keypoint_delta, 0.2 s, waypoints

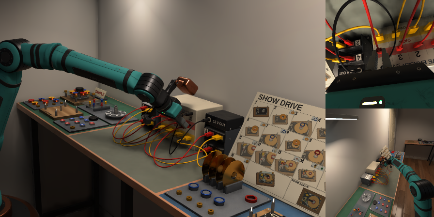R 92 465 1472, 58 70 42, -60 1 80, 13. Camera 576, 1 27 96, 100 -3 0

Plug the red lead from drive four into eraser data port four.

R496500506491501510507501490
